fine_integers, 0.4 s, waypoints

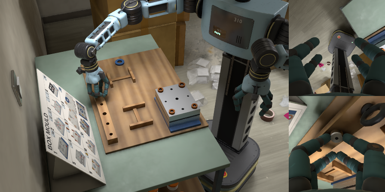R 587 -322 62, -5 20 -98, -96 -27 0, 19, tips 19 -18 131, 19 17 130, -19 6 127, -19 -8 127. L 420 279 247, -1 0 -100, 39 -92 0, 61, tips 19 39 131, 19 -39 131, -19 -38 131, -19 38 131. Base. Camera 1219 568 1037, -52 -51 -68, -68 73 -4
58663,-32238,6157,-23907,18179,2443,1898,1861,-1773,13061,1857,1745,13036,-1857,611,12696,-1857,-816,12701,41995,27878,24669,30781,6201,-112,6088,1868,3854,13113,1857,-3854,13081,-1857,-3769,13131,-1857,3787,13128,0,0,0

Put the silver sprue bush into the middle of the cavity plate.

58654,-32245,8488,-23903,18199,2530,372,1861,-774,12762,1857,287,12557,-1857,241,12538,-1857,-426,12545,42060,27832,24664,30789,6202,-113,6130,1872,3854,13111,1857,-3855,13077,-1857,-3769,13133,-1857,3800,13130,7,-4,4
